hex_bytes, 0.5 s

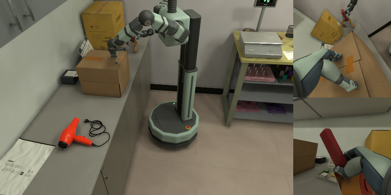R -167 912 1920, -53 46 -71, -78 -59 19, 15, tips 13 23 104, 17 53 105, 3 49 106, -11 46 102. L -265 832 1440, -1 100 3, 24 3 -97, 81, tips 13 9 102, 18 -89 104, 3 -90 105, -11 -90 102. Base. Camera 1895, -3 64 76, 100 4 0

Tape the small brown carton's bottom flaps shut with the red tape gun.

7327994D04C3B28873FE37F27FE7FF8008008008008008008037E97F48058027FE800800800000800800800800800800800800800800800800800800800
